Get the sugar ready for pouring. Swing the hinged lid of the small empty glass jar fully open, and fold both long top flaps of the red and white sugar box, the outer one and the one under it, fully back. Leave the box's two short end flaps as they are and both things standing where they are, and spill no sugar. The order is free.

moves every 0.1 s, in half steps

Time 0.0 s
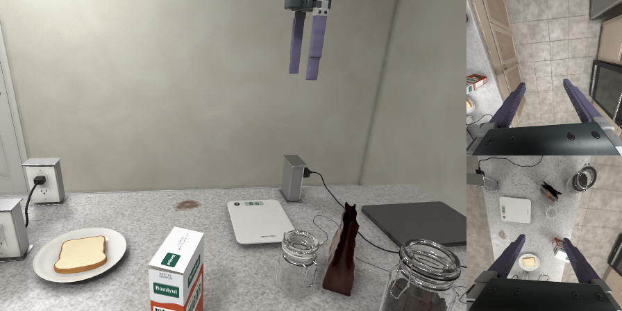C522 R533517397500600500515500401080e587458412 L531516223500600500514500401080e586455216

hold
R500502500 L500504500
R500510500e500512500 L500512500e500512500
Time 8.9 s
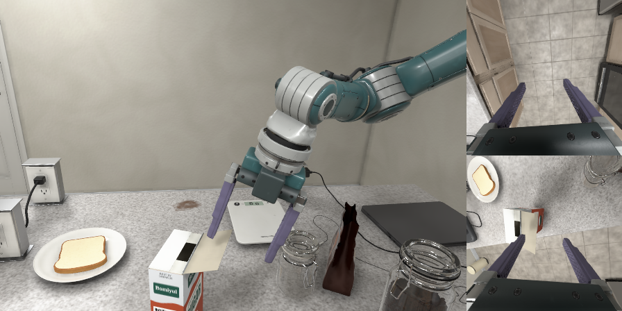C522 R505572348470595506593531479080e563521383 L531566223500600500514500401080e586505216

R417472519506500526500
R407488521506500526500
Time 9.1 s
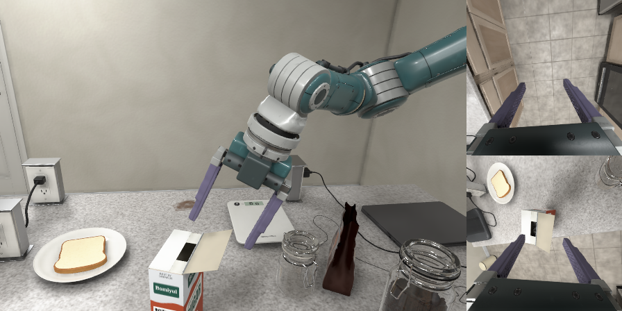C522 R499569349464593508591537480080e561519381 L531566223500600500514500401080e586505216

R407494521506500526500
R422508516505500524500
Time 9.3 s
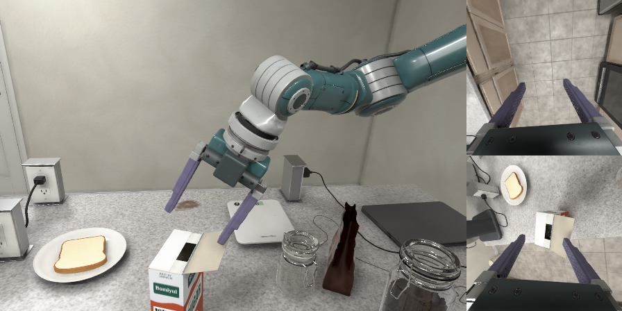C522 R487568352454588511586547481080e559518379 L531566223500600500514500401080e586505216

R444520512505500522500
R472518505
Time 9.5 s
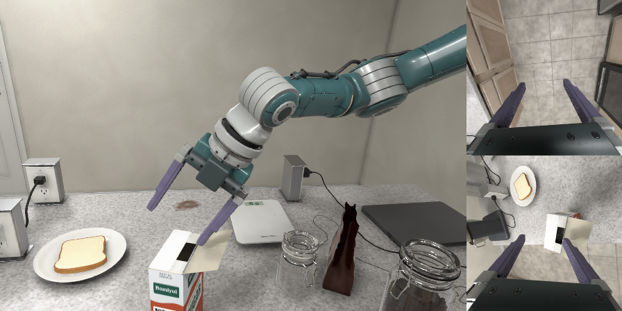C522 R481570354448584512582554482080e559518377 L531566223500600500514500401080e586505216

R492508501500498506500
hold
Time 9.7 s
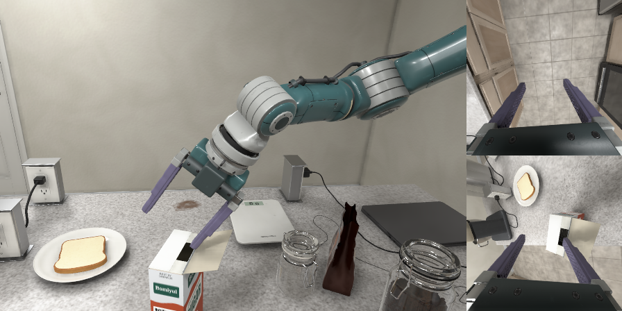C522 R480570354446583512581556482080e559519377 L531566223500600500514500401080e586505216

hold
R488516503
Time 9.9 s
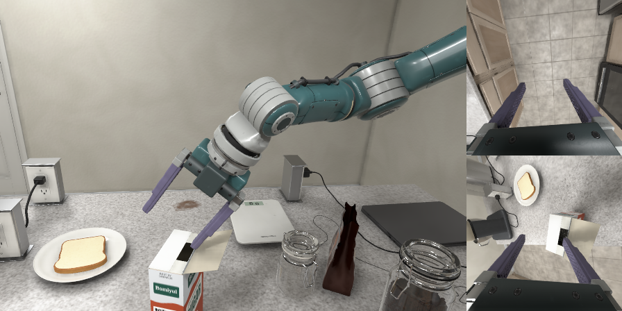C522 R480570354445583512581556483080e559519377 L531566223500600500514500401080e586505216

R478530505
R477534503
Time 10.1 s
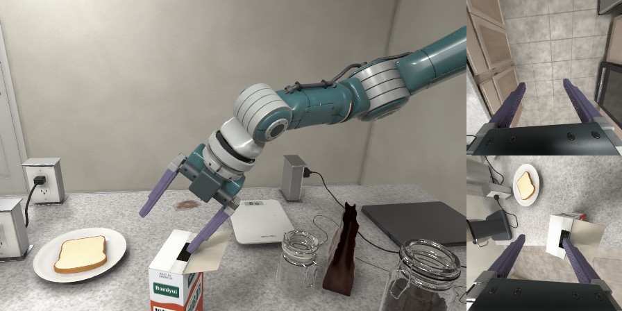C522 R478574354446583512581556482080e558519375 L531566223500600500514500401080e586505216

R482528503
R488516503
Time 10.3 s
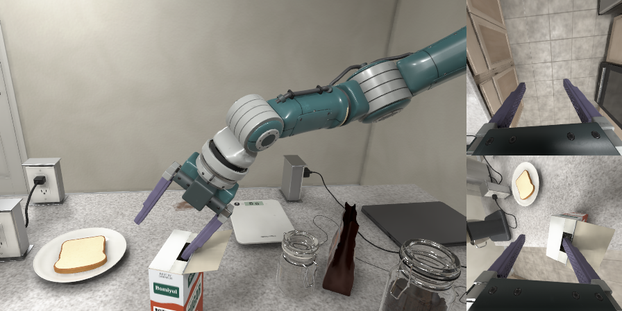C522 R476577355446583512581556483080e558519372 L531566223500600500514500401080e586505216

R494502502
R498496501
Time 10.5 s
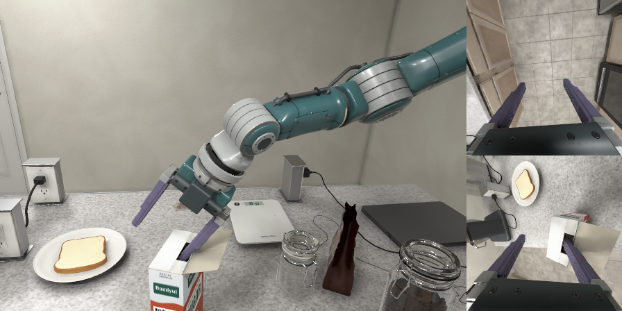C522 R475577355445583512581556483080e557519372 L531566223500600500514500401080e586505216

R498492501
R498490501
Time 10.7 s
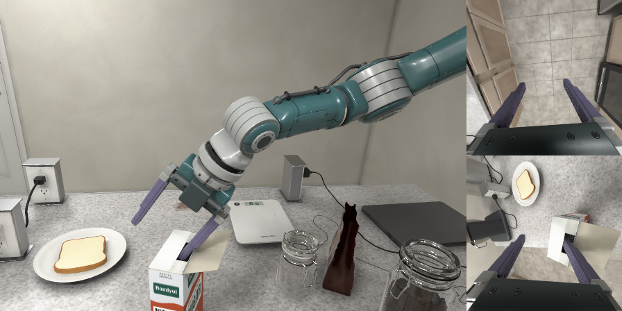C522 R475577355445583512581556483080e557519372 L531566223500600500514500401080e586505216

R498486501
R496480502501502502500
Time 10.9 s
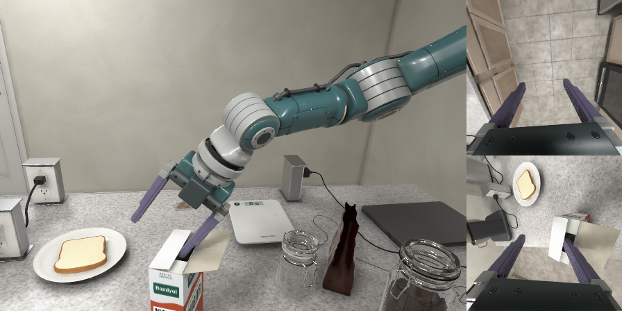C522 R475575355445583512581556483080e557518372 L531566223500600500514500401080e586505216

R494476502500500504500
R488476503501500508500
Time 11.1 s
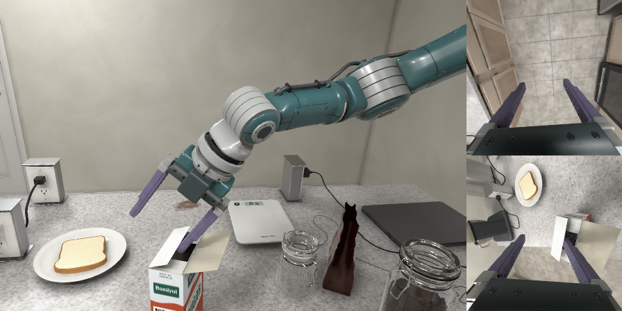C522 R475573355444582512580557482080e557518373 L531566223500600500514500401080e586505216

R482476503502500510500
R477478503503500512500
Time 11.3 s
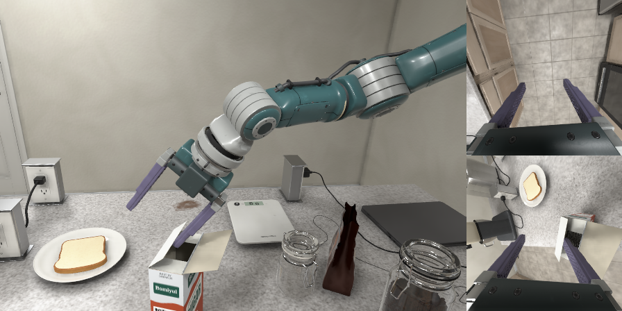C522 R473570355441580513578560483080e557517373 L531566223500600500514500401080e586505216

R476482505503500514500
R476492505504500516500
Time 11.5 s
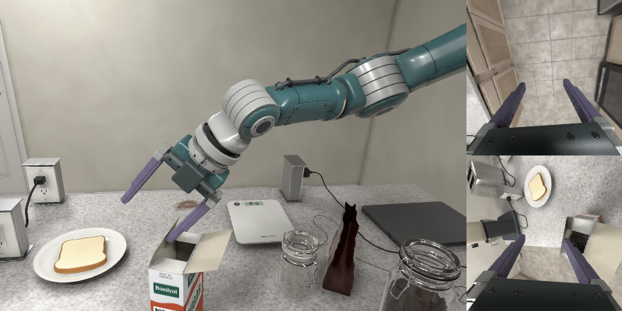C522 R470568356438577514575564483080e557517373 L531566223500600500514500401080e586505216

R474498504504500516500
R474504506503500514500
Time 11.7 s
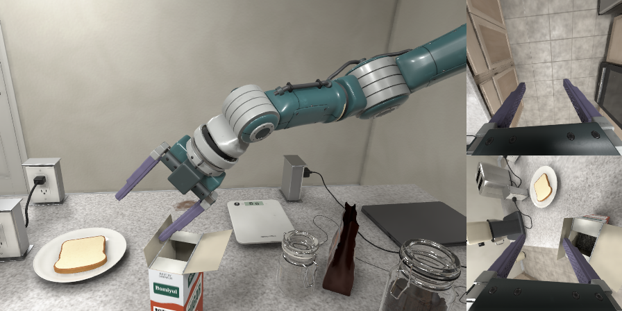C522 R468568356434573515572568484080e557517372 L531566223500600500514500401080e586505216

R476502505503500512500
R483506505
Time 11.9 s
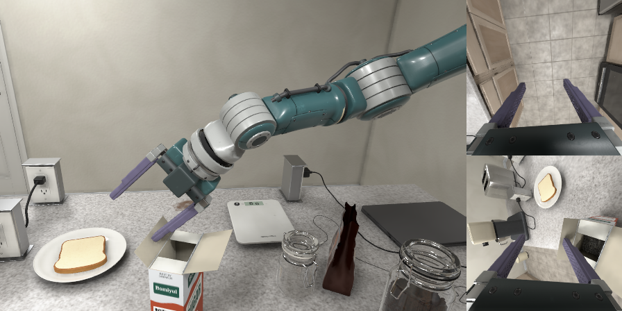C522 R465568357431570515569571485080e557518371 L531566223500600500514500401080e586505216

R487508501
R492508501
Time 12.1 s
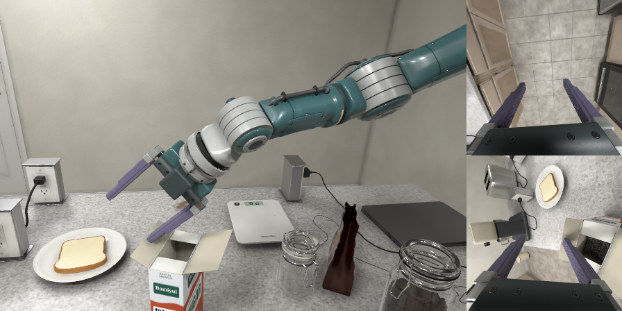C522 R464569357430570516568572485080e556517370 L531566223500600500514500401080e586505216

hold
hold
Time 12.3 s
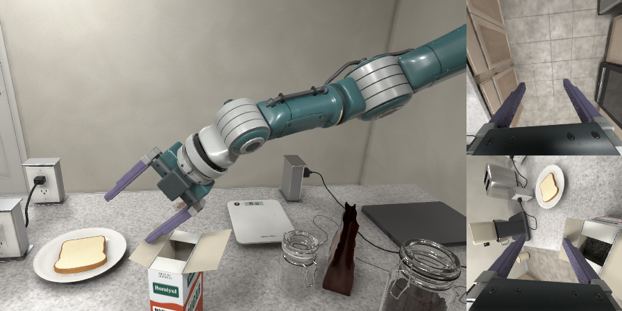C522 R463570357430570516568572485080e556517369 L531566223500600500514500401080e586505216

hold
R525482507496510500500
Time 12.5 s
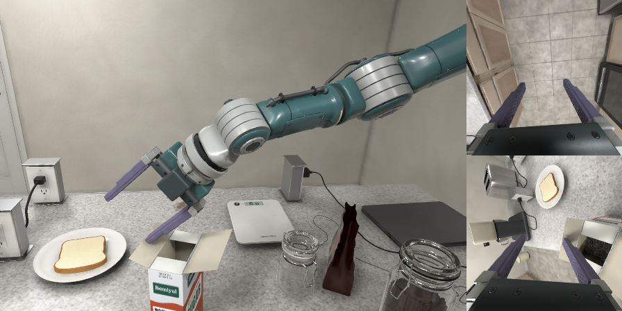C522 R463570357430570516568572485080e556517369 L531566223500600500514500401080e586505216

R549466515493520499500
R576464521492526497500e528510564
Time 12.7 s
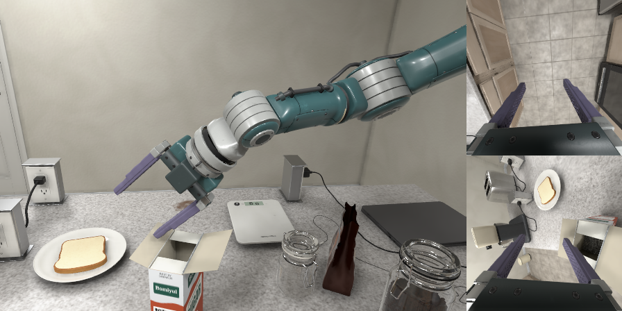C522 R468566359431570518567571479080e558519374 L531566223500600500514500401080e586505216

R592474523492526497500
R601488526492526497500
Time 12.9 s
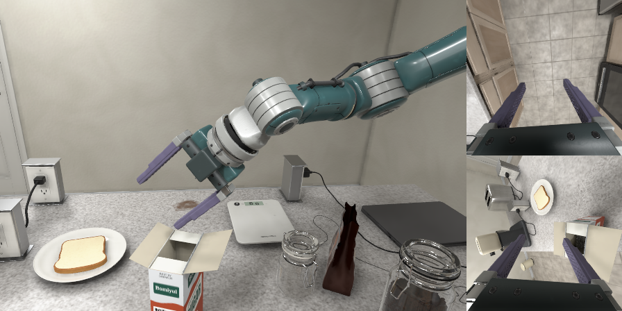C522 R477563361434572522566569471080e561520381 L531566223500600500514500401080e586505216

R603496525491528495500
R605506524491528495500
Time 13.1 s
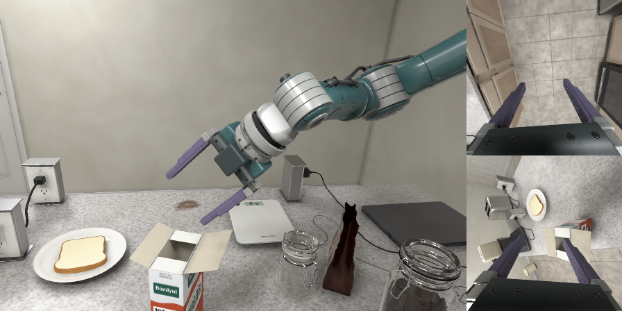C522 R488563363437573526563568463080e566521386 L531566223500600500514500401080e586505216

R603512525491526495500
R604520527492526497500
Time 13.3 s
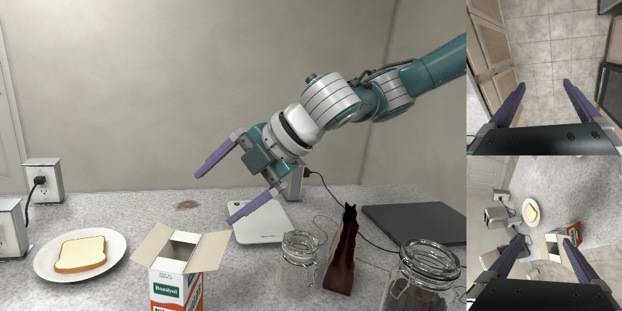C522 R499564366441575529561565455080e570523390 L531566223500600500514500401080e586505216

R604524527492528497500
R606530526491528495500
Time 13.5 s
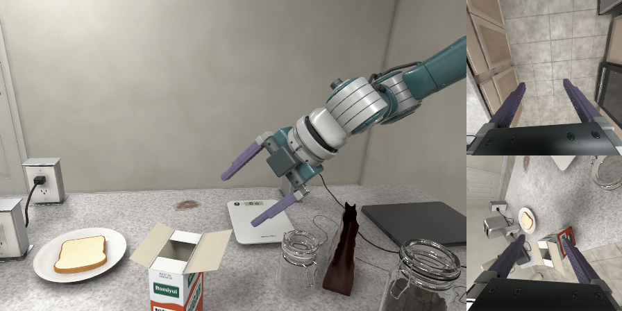C522 R509566368444576532557564447080e576525394 L531566223500600500514500401080e586505216

R601534526491528495500
R599542527491526495500
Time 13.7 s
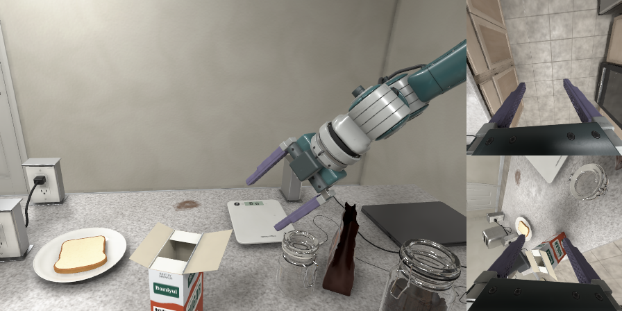C522 R520569371448578535552561440080e581526396 L531566223500600500514500401080e586505216

R595548526491526495500
R591556528493526494500
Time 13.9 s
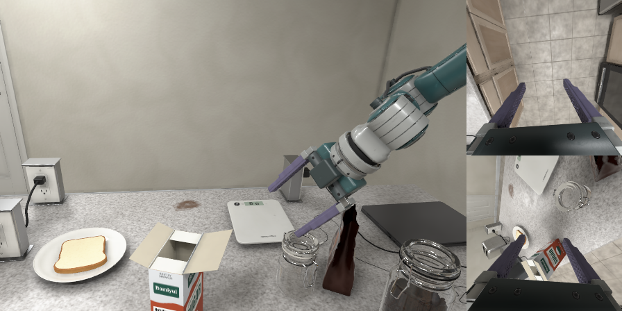C522 R528573373452580536549559435080e587526399 L531566223500600500514500401080e586505216

R580562526494526496500
R564560524492524497500
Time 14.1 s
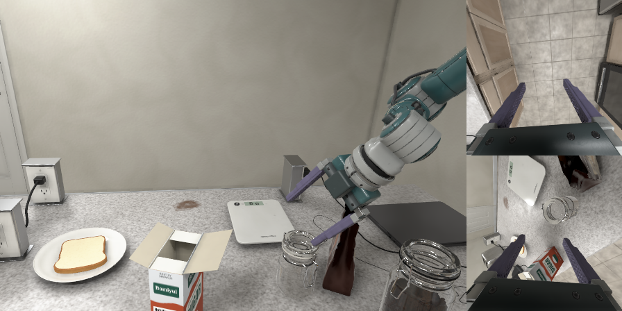C522 R538581376457582539542556428080e592527401 L531566223500600500514500401080e586505216

R542550519494520496500
R522530511497512497500
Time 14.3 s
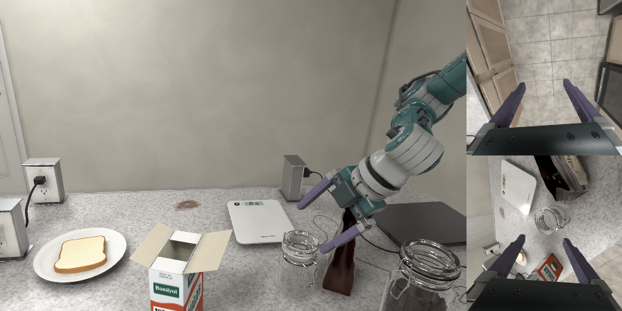C522 R543586378461583540537554424080e595527401 L531566223500600500514500401080e586505216

hold
hold
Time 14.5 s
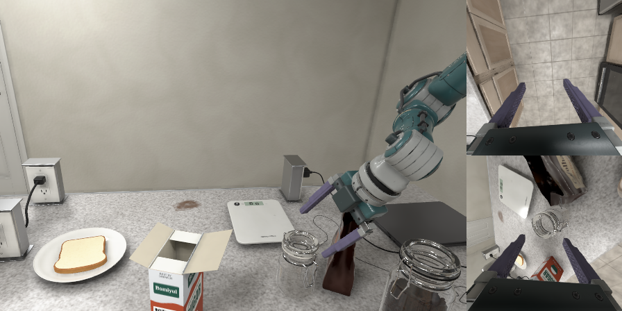C522 R544588379462583540535553423080e596528401 L531566223500600500514500401080e586505216

R500500500
R499504503
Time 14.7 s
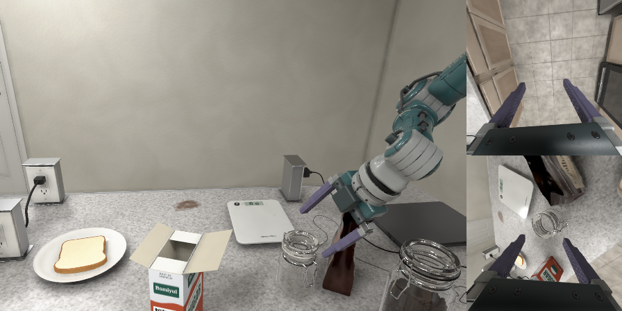C522 R544588379462583540536553423080e596528401 L531566223500600500514500401080e586505216

R496520510e497496503
R492538518e497496503
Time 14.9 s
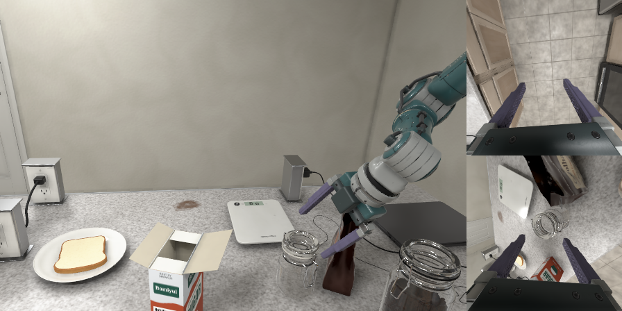C522 R544589379462583540536553423080e596528401 L531566223500600500514500401080e586505216

R488542524500502500500
R488538524
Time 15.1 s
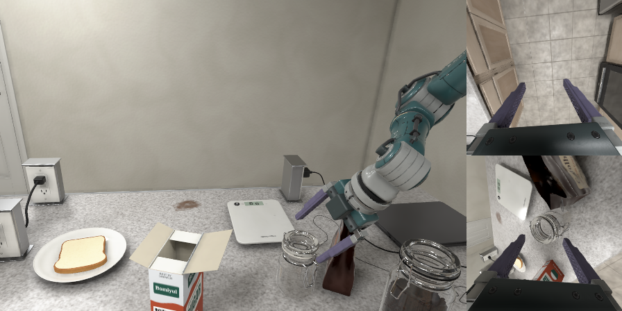C522 R543593381462583540536553423080e595527401 L531566223500600500514500401080e586506216

R489530522
R493524520
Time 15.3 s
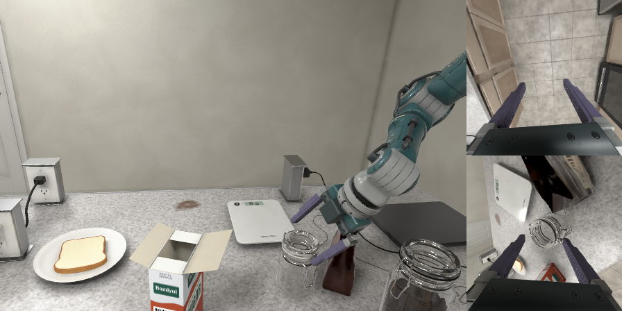C522 R541597384463583541535553423080e596528401 L531566223500600500514500401080e586505216

R493512516
R496500510
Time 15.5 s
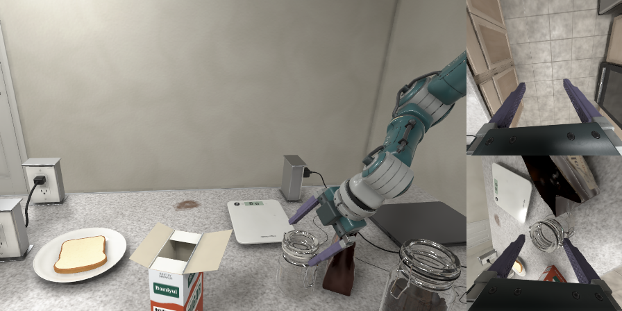C522 R541599386463583541535553423080e596527401 L531566223500600500514500401080e586505216

R498492505
R499484503
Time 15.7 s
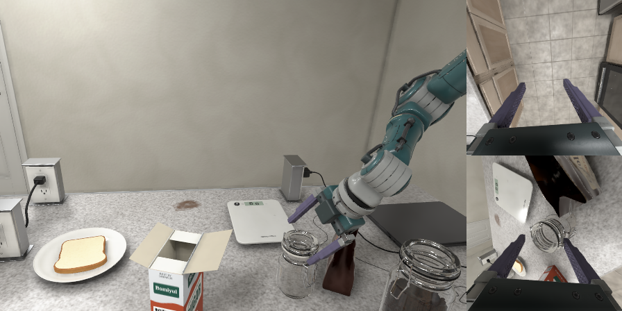C522 R541598387463584540535553423080e596527402 L531566223500600500514500401080e586506216

R497478503
R498474505
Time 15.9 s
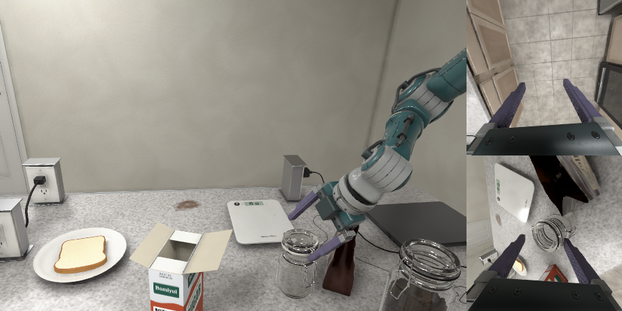C522 R541597387463584540535553423080e595526403 L531566223500600500514500401080e586506216

R497470508
R496468510
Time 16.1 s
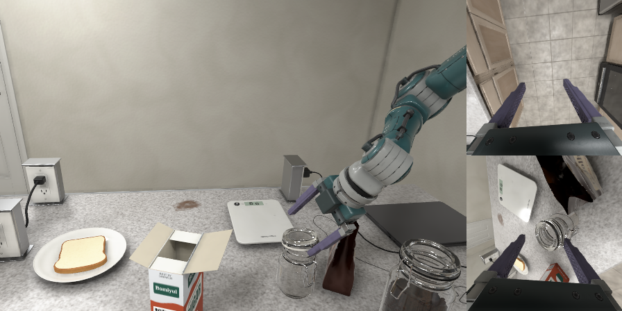C522 R540593388463584540535553423080e595524404 L531566223500600500514500401080e586505216

R492466512
R492466516
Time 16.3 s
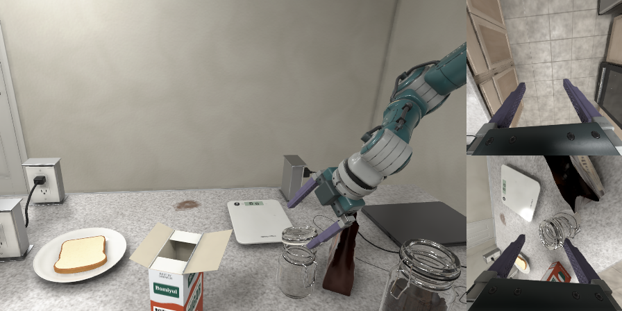C522 R540589389463584540535553423080e595522406 L531566223500600500514500401080e586506216

R491464521
R488464524
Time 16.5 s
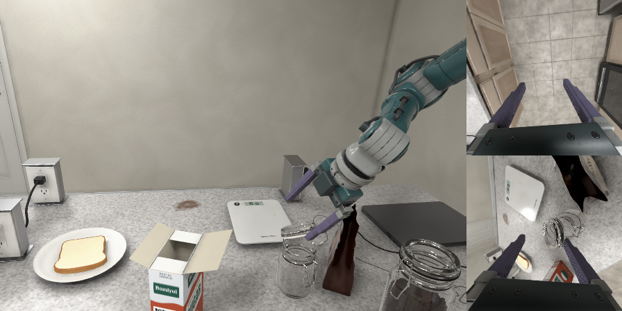C522 R539586391463584540535553423080e594519408 L531566223500600500514500401080e586506216

R486466529
R483468533
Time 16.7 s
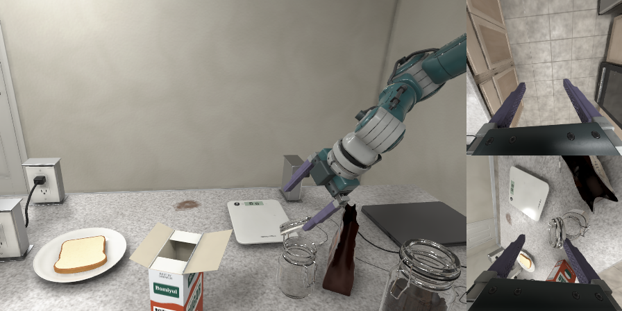C522 R537582393463584540535553423080e594516410 L531566223500600500514500401080e586505216

R484474535
R485480536
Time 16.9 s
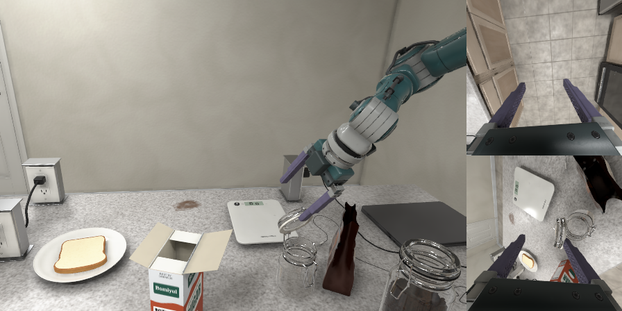C522 R535579397463583540535553423080e593512412 L531566223500600500514500401080e586506216

R485486536
R484490535
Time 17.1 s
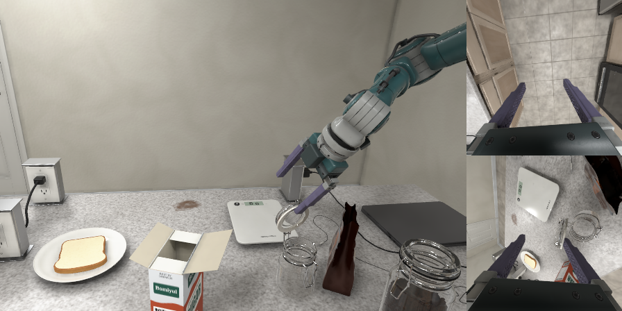C522 R534578400463583540535553423080e593508414 L531566223500600500514500401080e586506216

R487494531
R488498529
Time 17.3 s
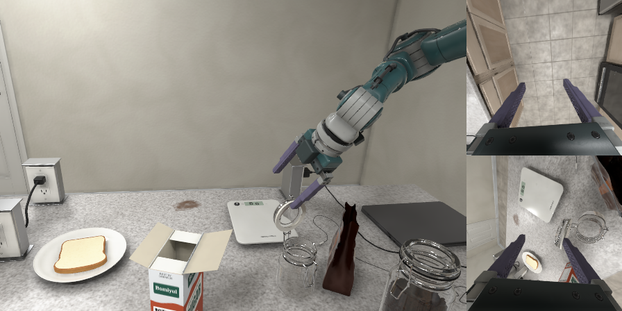C522 R532577404463583540535553423080e593506414 L531566223500600500514500401080e586506216

R488500524
R490500517
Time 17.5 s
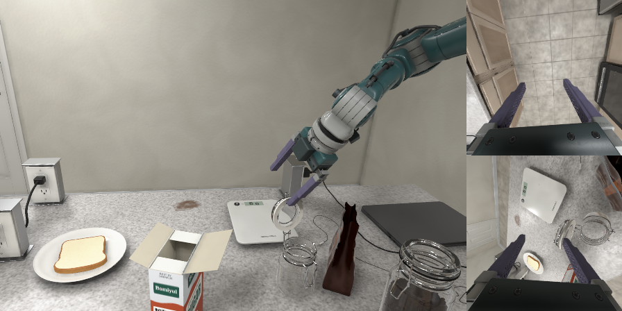C522 R531577407463584540535553423080e593505415 L531566223500600500514500401080e586506216

R496500510
hold
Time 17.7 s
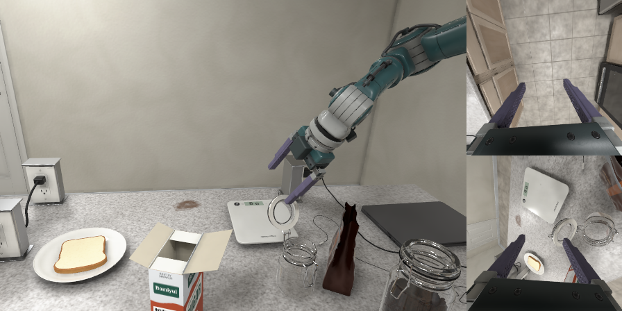C522 R531577408463583540535553423080e593504415 L531566223500600500514500401080e586506216

hold
R500500500
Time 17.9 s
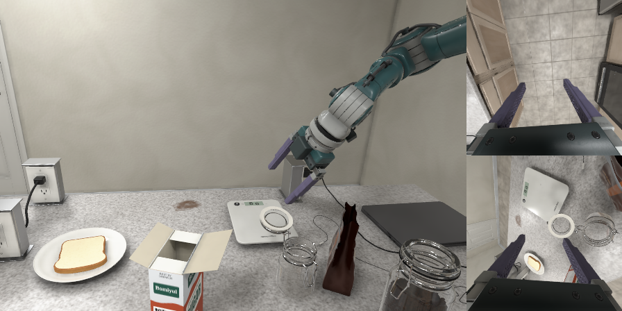C522 R531577408463583540535553423080e593504415 L531566223500600500514500401080e586506216

hold
hold
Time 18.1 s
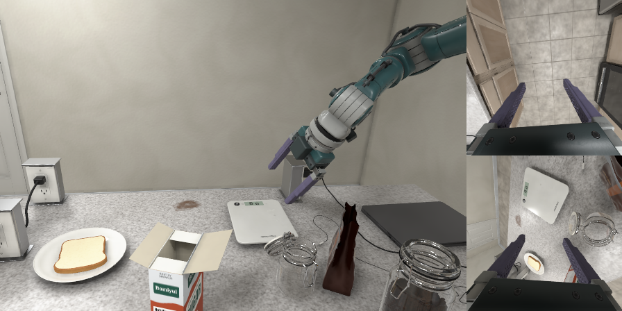C522 R531577408463583540535553423080e593504415 L531566223500600500514500401080e586506216

R501474497
R501448493
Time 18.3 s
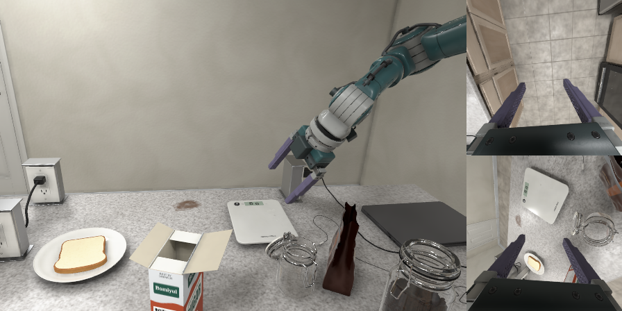C522 R531577408463584540535553423080e593503415 L531566223500600500514500401080e586506216

R500428485
R503424475
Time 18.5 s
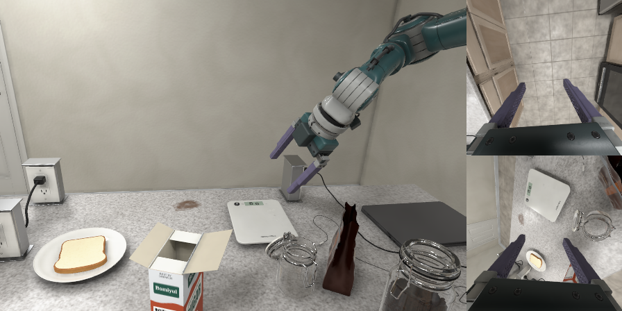C522 R531568406462583540535553423080e592498417 L531566223500600500514500401080e586506216

R504422468
R505426464
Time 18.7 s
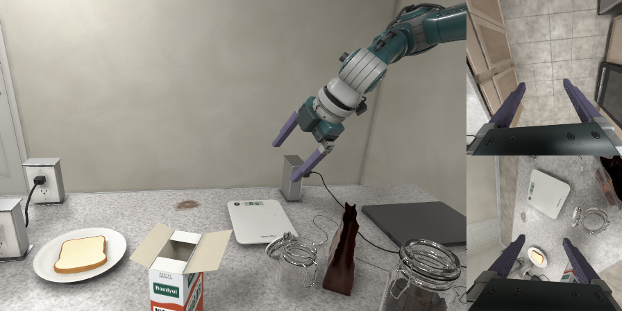C522 R531560403462583540535553423080e591494417 L531566223500600500514500401080e586506216

R504438468
R504454477
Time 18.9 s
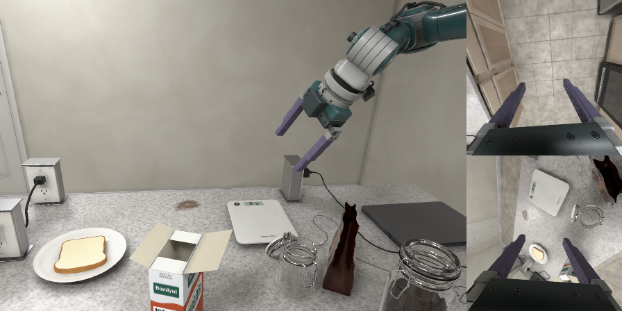C522 R532553400462583540535553423080e591494417 L531566223500600500514500401080e586506216

R502474488
hold
